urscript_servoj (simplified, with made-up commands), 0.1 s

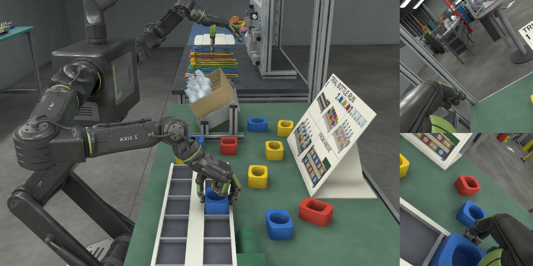R joints 58 77 -63 113 66 -55 28, 473 -341 91, 0 0 -100, 98 20 0, 55, tips 14 11 124, 24 81 126, 6 81 126, -10 43 56, -22 42 51. L joints 107 95 -67 133 71 -88 52, 373 413 337, 30 10 -95, -89 -32 -31, 96, tips 15 12 123, 21 -106 124, 4 -106 125, -13 -107 122, -28 -104 102. Torso joints 356. Base. Camera 635 -1221 654, -21 90 -39, 98 22 -2
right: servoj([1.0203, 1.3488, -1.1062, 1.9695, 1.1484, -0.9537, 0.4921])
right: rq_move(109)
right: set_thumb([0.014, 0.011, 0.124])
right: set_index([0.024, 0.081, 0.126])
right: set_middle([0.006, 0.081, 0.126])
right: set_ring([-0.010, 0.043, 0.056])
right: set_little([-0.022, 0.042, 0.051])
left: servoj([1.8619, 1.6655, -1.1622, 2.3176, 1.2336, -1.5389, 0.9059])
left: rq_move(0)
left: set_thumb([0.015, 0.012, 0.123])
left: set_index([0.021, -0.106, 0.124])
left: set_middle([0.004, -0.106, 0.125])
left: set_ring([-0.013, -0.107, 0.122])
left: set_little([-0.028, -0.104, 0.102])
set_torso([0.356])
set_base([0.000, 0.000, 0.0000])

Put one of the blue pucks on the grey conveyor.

right: servoj([1.0181, 1.3490, -1.1078, 1.9688, 1.1471, -0.9520, 0.4924])
right: rq_move(93)
right: set_thumb([0.014, 0.007, 0.124])
right: set_index([0.024, 0.085, 0.126])
right: set_middle([0.006, 0.085, 0.126])
